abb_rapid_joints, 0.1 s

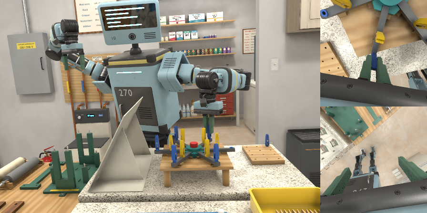R joints 143 43 -90 109 -51 106 -108, 325 -192 1316, 0 0 -100, 0 -100 0, 110. L joints -38 78 53 116 84 -97 12, 294 523 1029, 0 1 -100, -9 -100 -1, 11. Torso joints 504. Base. Camera 1293 885 1336, -85 -50 -18, -50 86 -6
T_ROB_R: MoveAbsJ [142.7,43.2,-89.8,109.0,-50.8,106.1,-108.5], vmax, fine, tool0;
T_ROB_R: g_MoveTo 110.0;
T_ROB_L: MoveAbsJ [-38.0,78.2,53.1,116.5,84.2,-97.0,12.0], vmax, fine, tool0;
T_ROB_L: g_MoveTo 11.4;
Set_torso [503.8];
Set_base [0.0,0.0,0.0];

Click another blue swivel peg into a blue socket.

T_ROB_R: MoveAbsJ [143.0,43.3,-89.7,109.1,-50.7,106.2,-108.4], vmax, fine, tool0;
T_ROB_L: MoveAbsJ [-37.4,77.7,53.7,117.1,84.4,-97.8,12.2], vmax, fine, tool0;
T_ROB_L: g_MoveTo 0.4;
Set_base [0.1,-0.1,0.0];
